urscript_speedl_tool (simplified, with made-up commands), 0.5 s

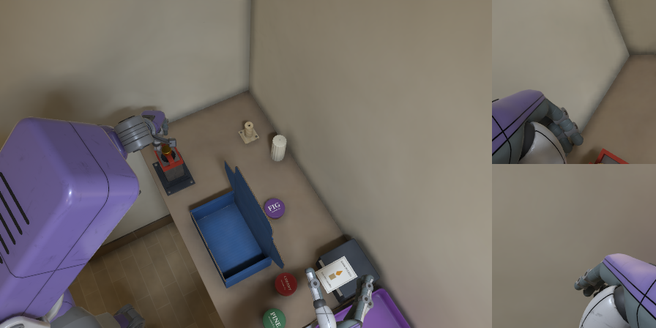R 180 791 182, 7 -9 99, 95 30 -4, 96, tips 15 -12 123, 21 106 124, 4 106 125, -13 107 122. L -221 1024 613, 0 100 0, -4 0 -100, 37, tips 14 -20 124, 24 -71 126, 6 -71 126, -10 -40 66. Base. Camera 1177, 1 89 46, 100 -1 0

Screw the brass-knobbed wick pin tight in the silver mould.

right: speedl(in_tool([0.000, 0.000, 0.000, 0.00, 0.00, 0.00]), a=5)
right: rq_move(0)
right: set_thumb([0.000, 0.000, 0.000])
right: set_index([0.000, 0.000, 0.000])
right: set_middle([0.000, 0.000, 0.000])
right: set_ring([0.000, 0.000, 0.000])
left: speedl(in_tool([0.032, 0.049, 0.005, 0.00, 0.00, 0.00]), a=5)
left: rq_move(242)
left: set_thumb([-0.001, -0.020, -0.004])
left: set_index([-0.002, 0.020, -0.004])
left: set_middle([0.000, 0.018, -0.004])
left: set_ring([0.000, 0.000, 0.000])
set_base([0.000, 0.000, 0.000])
